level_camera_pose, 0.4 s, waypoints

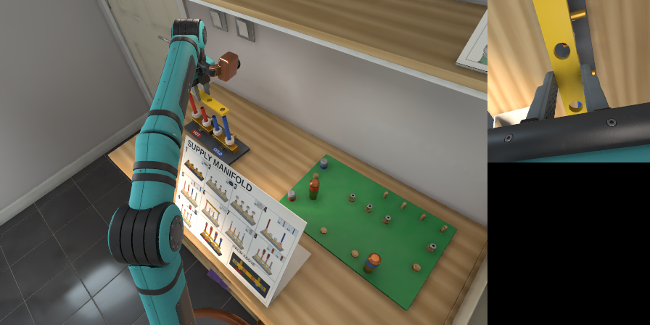R -221 608 798, -8 99 10, 75 0 66, 29. Base. Camera 833, -10 78 62, 99 13 0
R445652450492599510575500566029 B500500500

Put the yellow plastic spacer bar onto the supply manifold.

R444671450491599510575500566021
